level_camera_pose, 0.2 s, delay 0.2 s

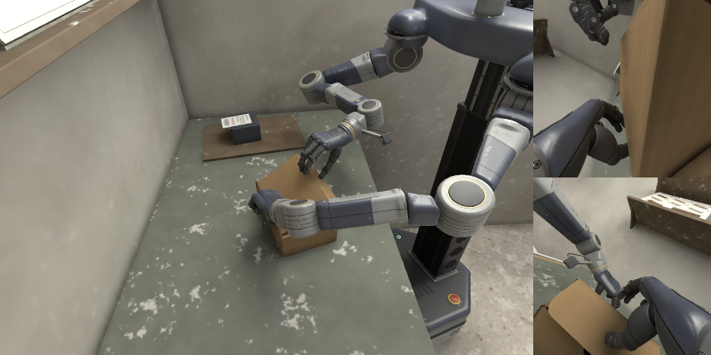R 79 565 691, -54 77 -34, -65 -64 -41, 60, tips 17 6 125, 23 82 125, 7 81 125, -10 40 66, -22 39 60. L -65 655 618, -42 88 21, 19 31 -93, 24, tips 15 -27 125, 24 -66 125, 6 -66 125, -10 -40 66, -22 -39 60. Base. Camera 1575, -5 64 77, 100 9 0
R520641423446577466435436459060t500500500i500500500m500500500r500500500l500500500 L484664404458588521519531407024t500500500i500500500m500500500r500500500l500500500 B500500500

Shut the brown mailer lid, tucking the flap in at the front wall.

R517643423458587475426451454041t498506500i500496500m500496500r500499500 Lt500499499i501500500r500501499
